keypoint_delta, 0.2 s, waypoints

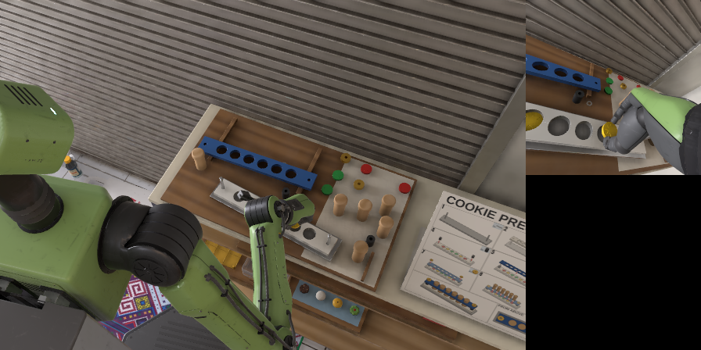R 34 1140 561, 0 100 -1, 79 1 62, 16, tips 15 25 124, 15 68 126, 7 44 67, -10 42 59. Base. Camera 1210, -4 85 52, 100 4 0

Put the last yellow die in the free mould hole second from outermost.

R500508500511501508487501491t500506499i501494499m500500500r500499501 B500500500
